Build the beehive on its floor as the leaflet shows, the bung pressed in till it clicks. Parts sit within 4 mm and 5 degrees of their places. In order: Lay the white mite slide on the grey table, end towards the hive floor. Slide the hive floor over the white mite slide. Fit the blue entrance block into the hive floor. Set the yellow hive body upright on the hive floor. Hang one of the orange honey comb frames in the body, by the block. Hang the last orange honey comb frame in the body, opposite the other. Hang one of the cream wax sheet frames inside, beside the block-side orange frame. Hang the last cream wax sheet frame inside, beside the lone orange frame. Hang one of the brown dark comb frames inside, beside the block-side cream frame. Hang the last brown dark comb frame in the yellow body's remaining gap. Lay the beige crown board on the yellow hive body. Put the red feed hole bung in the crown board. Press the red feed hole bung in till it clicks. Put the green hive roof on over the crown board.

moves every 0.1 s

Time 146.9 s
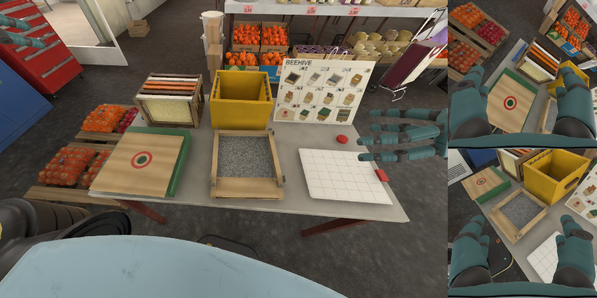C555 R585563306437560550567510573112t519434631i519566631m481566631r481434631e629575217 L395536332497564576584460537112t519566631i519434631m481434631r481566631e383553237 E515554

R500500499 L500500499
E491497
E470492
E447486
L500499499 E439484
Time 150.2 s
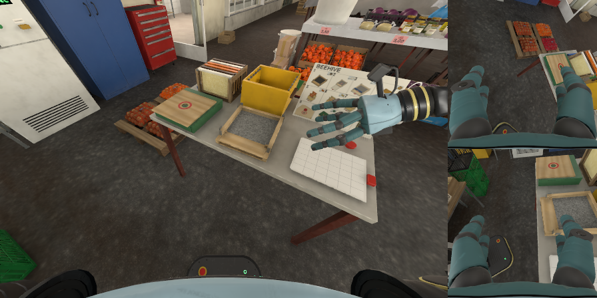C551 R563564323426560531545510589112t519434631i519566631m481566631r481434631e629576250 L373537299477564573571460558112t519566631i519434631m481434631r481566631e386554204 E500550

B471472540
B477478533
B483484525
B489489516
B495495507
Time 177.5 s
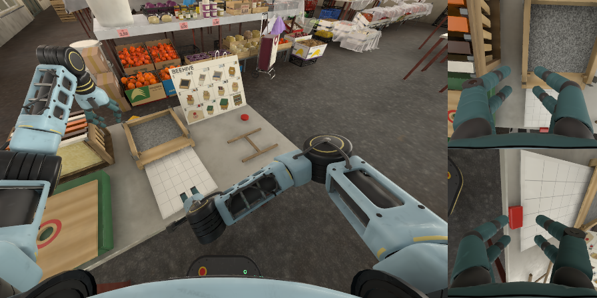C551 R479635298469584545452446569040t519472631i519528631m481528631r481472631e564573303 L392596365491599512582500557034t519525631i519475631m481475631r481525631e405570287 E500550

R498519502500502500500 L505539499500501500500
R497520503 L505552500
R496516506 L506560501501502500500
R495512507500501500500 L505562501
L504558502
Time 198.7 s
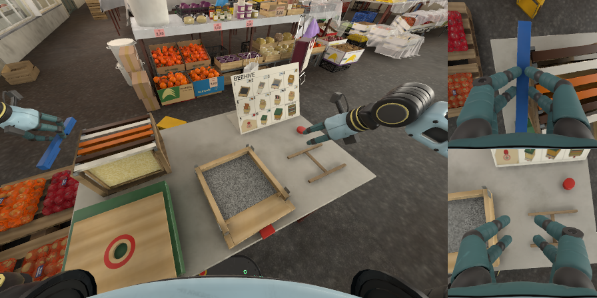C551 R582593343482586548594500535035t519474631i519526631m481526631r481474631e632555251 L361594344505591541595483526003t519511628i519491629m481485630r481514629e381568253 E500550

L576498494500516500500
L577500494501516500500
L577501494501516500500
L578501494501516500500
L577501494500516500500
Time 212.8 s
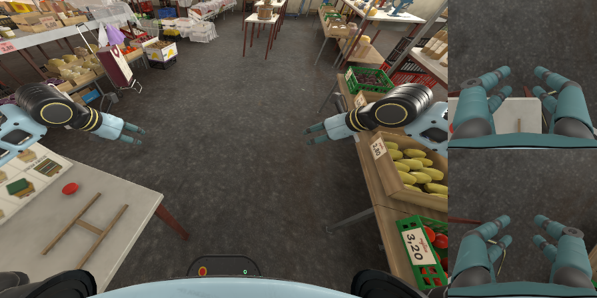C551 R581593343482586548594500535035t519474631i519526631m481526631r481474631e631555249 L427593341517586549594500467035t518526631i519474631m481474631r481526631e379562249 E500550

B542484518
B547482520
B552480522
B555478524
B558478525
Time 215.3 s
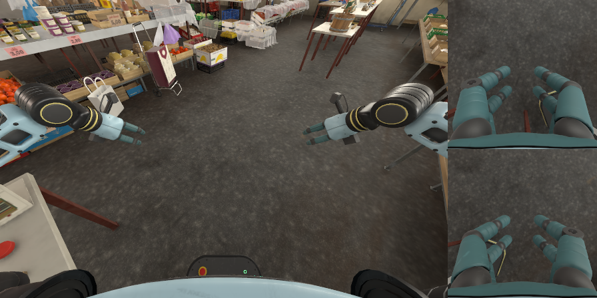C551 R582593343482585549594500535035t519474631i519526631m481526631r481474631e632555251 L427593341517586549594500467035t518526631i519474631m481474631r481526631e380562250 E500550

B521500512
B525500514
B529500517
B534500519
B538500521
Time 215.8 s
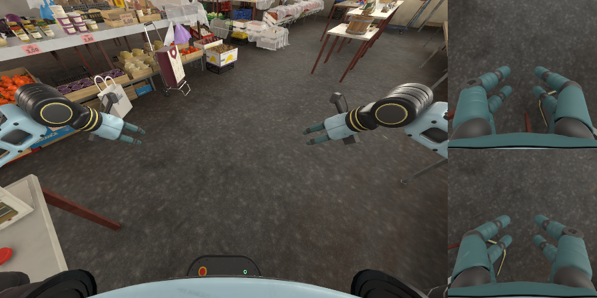C551 R582593343482586549594500535035t519474631i519526631m481526631r481474631e632555249 L427593341517586549594500467035t518526631i519474631m481474631r481526631e380562249 E500550

B542501523
B545501526
B548501528
B551501530
B554501531
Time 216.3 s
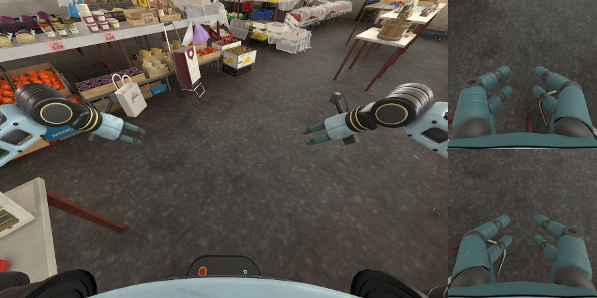C551 R581593343482586548594500535035t519474631i519526631m481526631r481474631e632555247 L427593341517586549594500467035t518526631i519474631m481474631r481526631e380562248 E500550

B557501532
B559502533
B561502534
B562501535
B563501536
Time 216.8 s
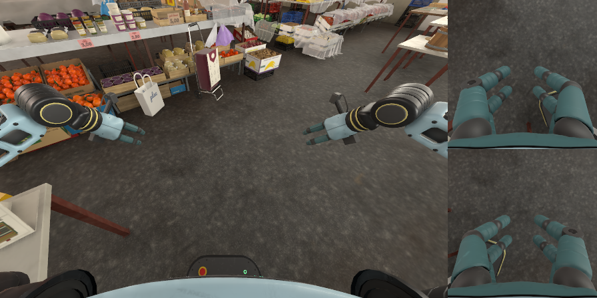C551 R581593343482586548594500535035t519474631i519526631m481526631r481474631e632555246 L427593341517586549594500467035t518526631i519474631m481474631r481526631e380562248 E500550

B564502537
B564502537
B564502537
B564502536
B564502536
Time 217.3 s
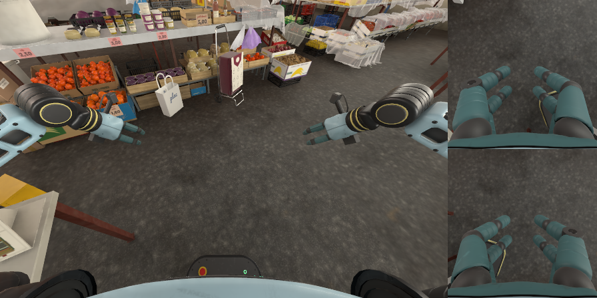C551 R581593343482586548594500535035t519474631i519526631m481526631r481474631e632555246 L427593341517586549594500467035t518526631i519474631m481474631r481526631e380562247 E500550

B562501536
B561501535
B559501534
B557502532
B555502531
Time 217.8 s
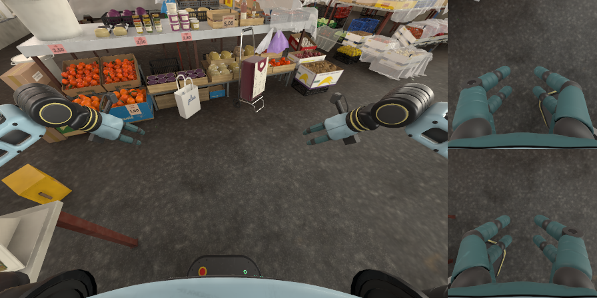C551 R581593343482586548594500535035t519474631i519526631m481526631r481474631e632555247 L427593341517586549594500467035t518526631i519474631m481474631r481526631e380562247 E500550

B553501530
B549501528
B546501526
B542501524
B539500522
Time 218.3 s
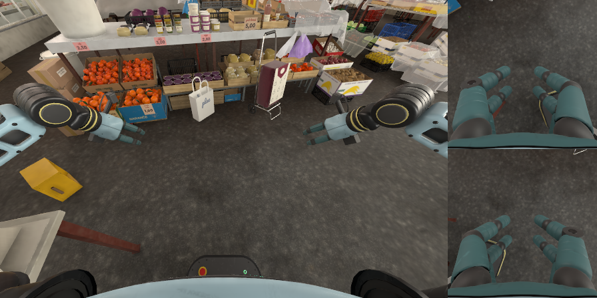C551 R581593342482586548594500535035t519474631i519526631m481526631r481474631e632555248 L427593340517586549594500467035t518526631i519474631m481474631r481526631e380562248 E500550

B535500520
B531500518
B526500515
B521500512
B517500510
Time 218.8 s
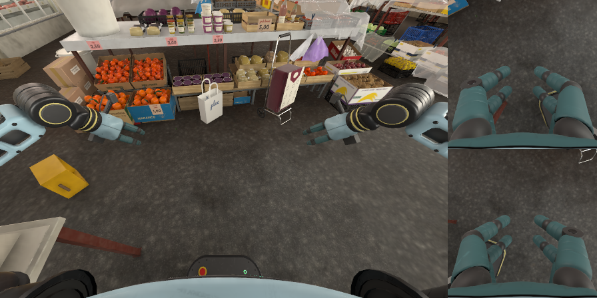C551 R581593342482586548594500535035t519474631i519526631m481526631r481474631e632555249 L427593340517586548594500467035t518526631i519474631m481474631r481526631e380562248 E500550

B513500507
B508500504
hold
hold
hold
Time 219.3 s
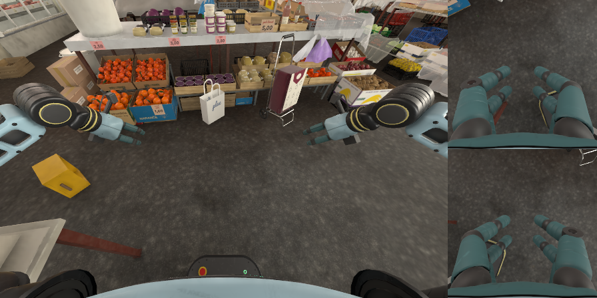C551 R582593343482586548594500535035t519474631i519526631m481526631r481474631e632555251 L427593341517586549594500467035t518526631i519474631m481474631r481526631e379562249 E500550

B501500500
B505500502
B511500503
B517500504
B523501506
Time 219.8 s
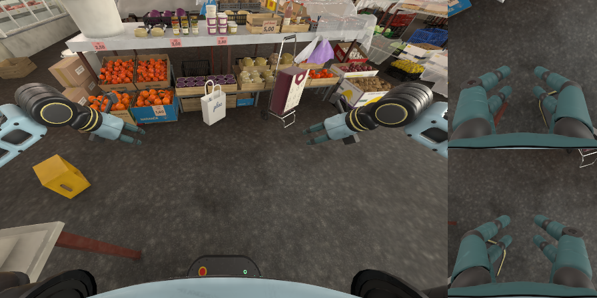C551 R581593343482586548594500535035t519474631i519526631m481526631r481474631e632555251 L427593341517586549594500467035t518526631i519474631m481474631r481526631e380562249 E500550

B528501508
B532501509
B537501510
B542501511
B546501512
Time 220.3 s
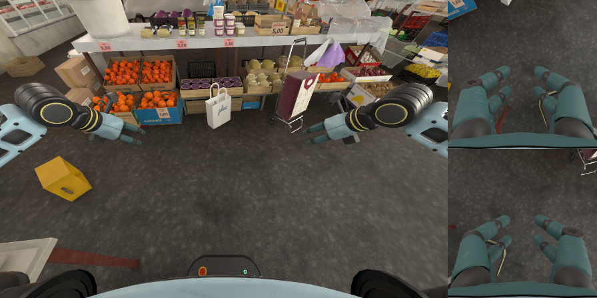C551 R581593343482586548594500535035t519474631i519526631m481526631r481474631e632555249 L427593341517586549594500467035t518526631i519474631m481474631r481526631e380562248 E500550

B549502513
B552502515
B556502516
B559502516
B560502516
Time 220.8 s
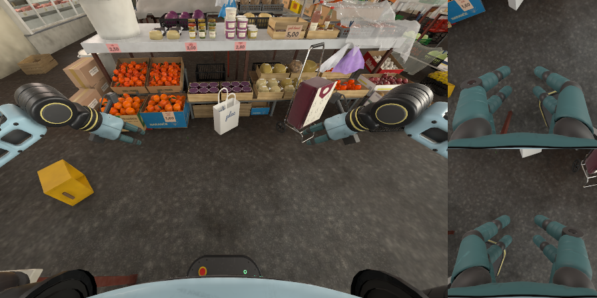C551 R582593343482586548594500535035t519474631i519526631m481526631r481474631e632555248 L427593341517586549594500467035t518526631i519474631m481474631r481526631e380562247 E500550

B561502517
B563503517
B564503517
B564502517
B563502517
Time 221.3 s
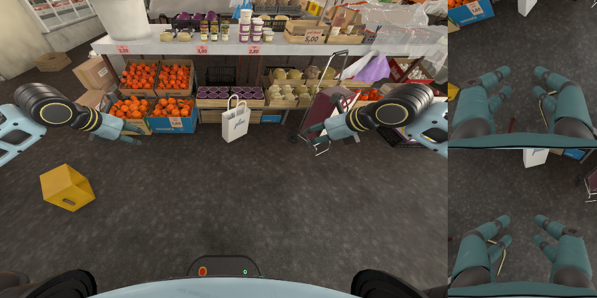C551 R582593343482586548594500535035t519474631i519526631m481526631r481474631e632555247 L427593341517586549594500467035t518526631i519474631m481474631r481526631e380562247 E500550

B562502517
B560502517
B558502516
B556502515
B553502514
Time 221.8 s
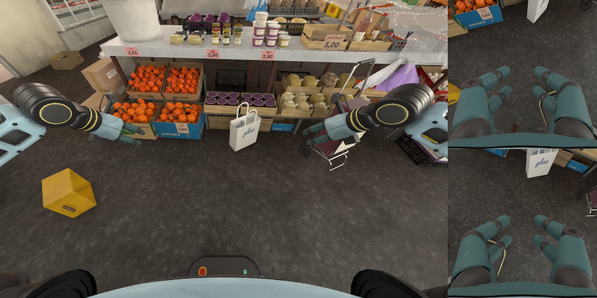C551 R581593343482586548594500535035t519474631i519526631m481526631r481474631e632555247 L427593341517586549594500467035t518526631i519474631m481474631r481526631e380562247 E500550

B550502514
B546502513
B542501511
B537501510
B532501509
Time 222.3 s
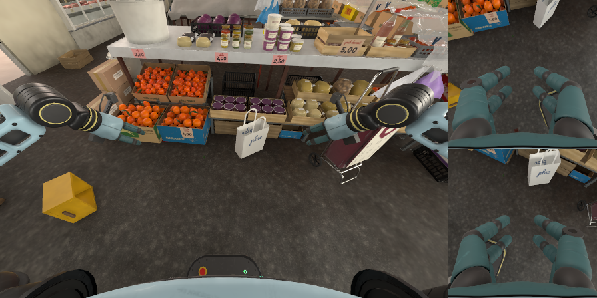C551 R581593342482586548594500535035t519474631i519526631m481526631r481474631e632555248 L427593340517586548594500467035t518526631i519474631m481474631r481526631e380562247 E500550

B528501508
B523500506
B517500504
B511500503
B505500502
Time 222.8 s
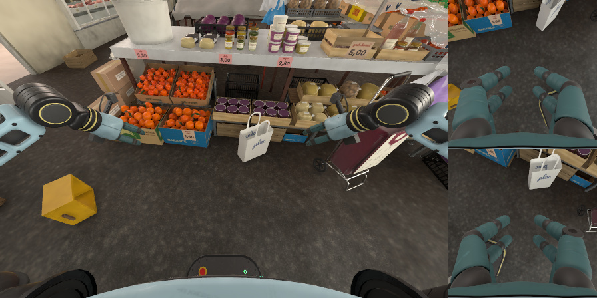C551 R581593342482586548594500535035t519474631i519526631m481526631r481474631e632555250 L427593340517586548594500467035t518526631i519474631m481474631r481526631e379562248 E500550

B503500502
B505500505
B509500510
B514499515
B520499521
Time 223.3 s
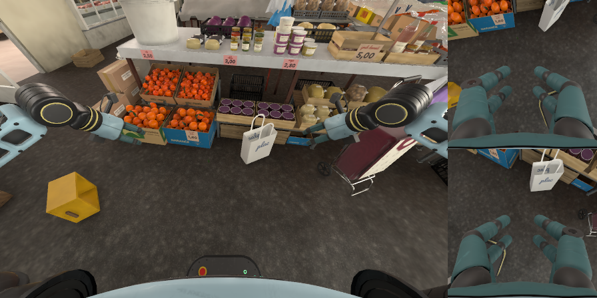C551 R582593343482586548594500535035t519474631i519526631m481526631r481474631e632555250 L427593341517586549594500467035t518526631i519474631m481474631r481526631e380562250 E500550

B525499526
B529498531
B533498535
B537498539
B541499543
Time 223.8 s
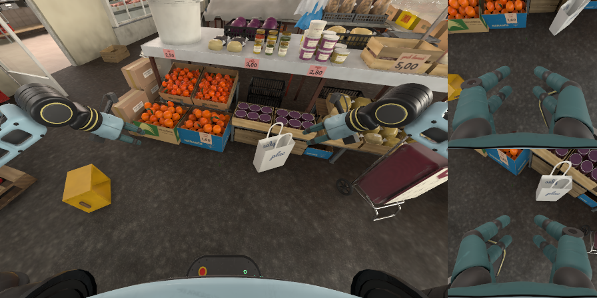C551 R581593343482586548594500535035t519474631i519526631m481526631r481474631e631555252 L427593341517586549594500467035t518526631i519474631m481474631r481526631e379562250 E500550

B544499548
B548499552
B551498555
B554498557
B556499560
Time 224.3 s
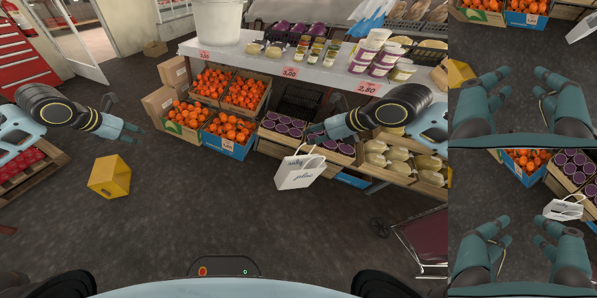C551 R581593343482586548594500535035t519474631i519526631m481526631r481474631e632555246 L427593341517586549594500467035t518526631i519474631m481474631r481526631e380562249 E500550

B559499563
B560499565
B562499566
B563499567
B564499569
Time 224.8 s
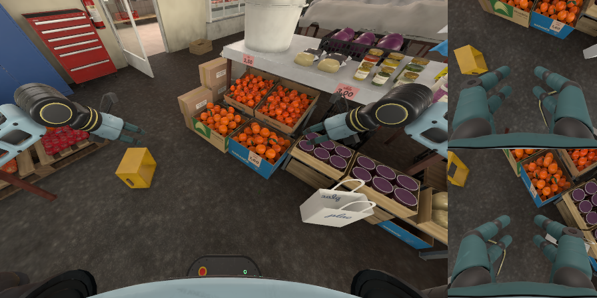C551 R581593343482586548594500535035t519474631i519526631m481526631r481474631e631555252 L427593341517586549594500467035t518526631i519474631m481474631r481526631e379562250 E500550

B564499569
B565499569
B564499568
B563499568
B562499567
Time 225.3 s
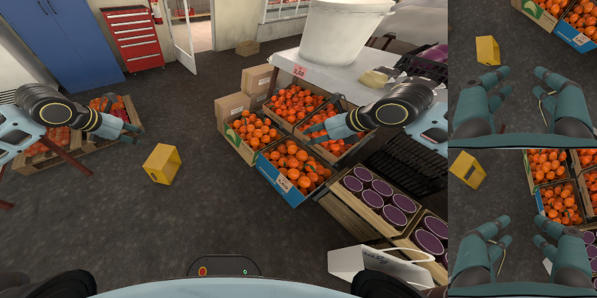C551 R581593343482586548594500535035t519474631i519526631m481526631r481474631e632555245 L427593341517586549594500467035t518526631i519474631m481474631r481526631e380562249 E500550

B561499565
B559499563
B557498561
B554498558
B552499555
